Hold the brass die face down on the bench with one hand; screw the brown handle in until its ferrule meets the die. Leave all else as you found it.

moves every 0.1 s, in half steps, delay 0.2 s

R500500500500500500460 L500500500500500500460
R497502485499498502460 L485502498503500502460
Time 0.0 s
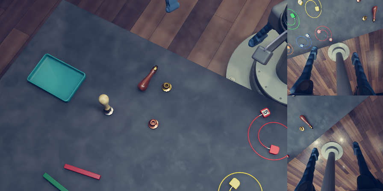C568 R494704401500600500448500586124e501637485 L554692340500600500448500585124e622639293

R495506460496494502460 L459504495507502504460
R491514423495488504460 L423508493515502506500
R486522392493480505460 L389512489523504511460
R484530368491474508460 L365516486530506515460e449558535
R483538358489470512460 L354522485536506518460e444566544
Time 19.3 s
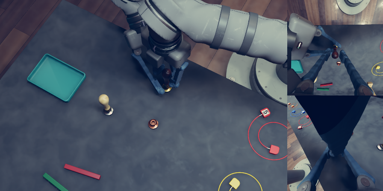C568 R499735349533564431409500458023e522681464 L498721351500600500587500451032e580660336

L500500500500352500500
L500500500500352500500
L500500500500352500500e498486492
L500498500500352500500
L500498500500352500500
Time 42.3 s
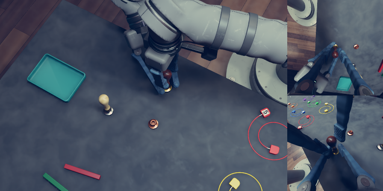C568 R499735349533564431409500458023e523681464 L498721351500600500459500409032e580662337

L500500500500352500500e500490493
L500500500500352500500
L500500500500352500500
L500500500500352500500
L500500500500352500500
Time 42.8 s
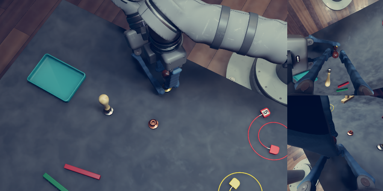C568 R499735349533564431409500457023e523681464 L498721351500600500552500414032e580661336

L500500500500352500500
L500500500500350500500
L500500500500350500500
L500500500500350500500
L500500500501352498500
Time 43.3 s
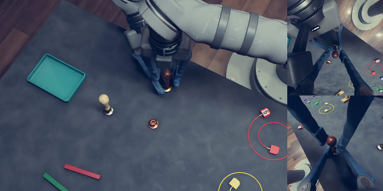C568 R499735349533564431409500457023e523681464 L498721351500600500600500497032e580660335

L500500500501352498500
L498500499500352500500
L500500500500352500500
L500500500500350500500
L500500500500350500500
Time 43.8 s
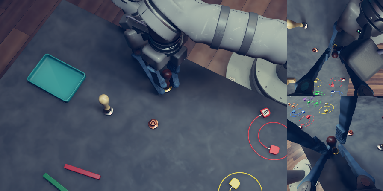C568 R499735349533564431409500457023e523681464 L498721351500600500557500582032e580659335

L500500500500350500500
L500500500500352500500
L500500500500352500500
L500500500500352500500
L501502498500352500500
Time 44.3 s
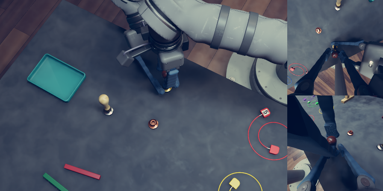C568 R499735349533564431409500457023e523681464 L498721351500600500462500593032e580657334

L499500497500350500500
L498500499500350500500
L500500500500358500500
L500500500500396500500
hold
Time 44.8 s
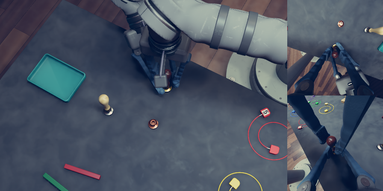C568 R499735349533564431409500457023e523681464 L498721351500600500402500518032e579655333

L500500500502474501500
L500500500500490500468
hold
L500500500500500500500
hold
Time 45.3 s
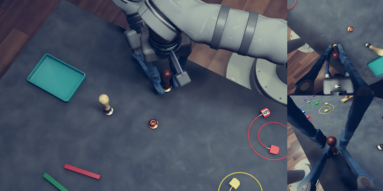C568 R499735349533564431409500457023e523681464 L498721351500600500402500482032e579654332

hold
hold
L500500500500506500500
L500500500500544500500
L500500500500588500500
L500502500500622500500
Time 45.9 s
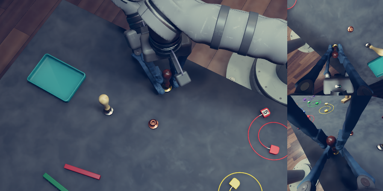C568 R499735349533564431409500458023e522681464 L498721351500600500401500483020e579654332

L500502500500638500500
L500502500500644500500
L500502500500648500500
L499502502500648500500
L499502502500650500500
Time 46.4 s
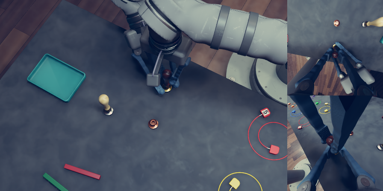C568 R499735349533564431409500458023e523681464 L498721351500600500415500553020e580656333

L499500502500650500500
L500500500500650500500
L500500500501648498500
L500500500501648498500
L499500502501648498500
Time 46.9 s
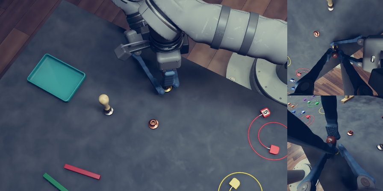C568 R499735349533564431409500457023e522681464 L498721351500600499498501600020e580658334

L499500502500650500500
L499500502500650500500
L500500500502650501500
L500500500502648501500
L500500500500648500500
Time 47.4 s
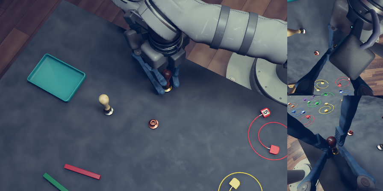C568 R499735349533564431409500457023e523681464 L498721351500600500583500556020e580659335

L500500500500648500500
L500500500500648500500
L500500500500648500500
L500500500500648500500
L500500500500650500500
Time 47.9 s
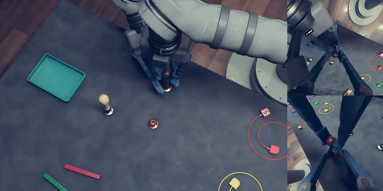C568 R499735349533564431409500457023e523681464 L498721351500600500592500461020e580660336

L500500500500650500500
L500500500502650501500
L500500500502648501500
L499500502502648501500
L499500502500642500500
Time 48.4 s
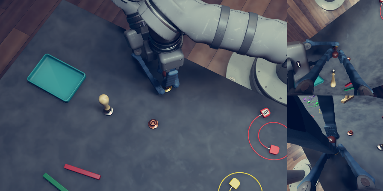C568 R499735349533564431409500458023e523681464 L498721351500600499518499402020e580662337

L499500502500606500500
hold
L500500500
hold
hold
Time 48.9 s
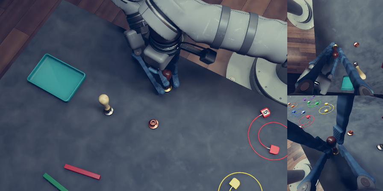C568 R499735349533564431409500458023e522681464 L498721351500600500440499420020e580662337

hold
L500500500501500498512
hold
hold
hold
L500500500500494500500
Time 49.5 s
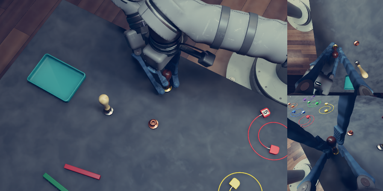C568 R499735349533564431409500458023e523681464 L498721351500600500437500422020e580662337

L500500500500456500500
L500500500500414500500
L500500500500378500500
L500500500500362500500
L500502500500354500500e500490493
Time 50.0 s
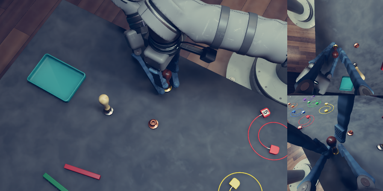C568 R499735349533564431409500458023e523681464 L498721351500600500451500413032e580662337

L500502500500352500500
L501500498500352500500
L499500497500352500500
L499500497500352500500
L498500499500350500500
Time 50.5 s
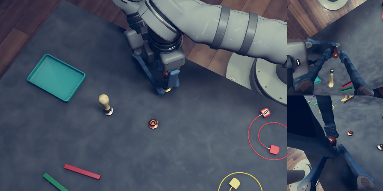C568 R499735349533564431409500457023e523681464 L498721351500600500543500410032e580661336

L500500500500350500500
L500500500500352500500
L500500500501352498500
L500500500501352498500
L500500500501352498500
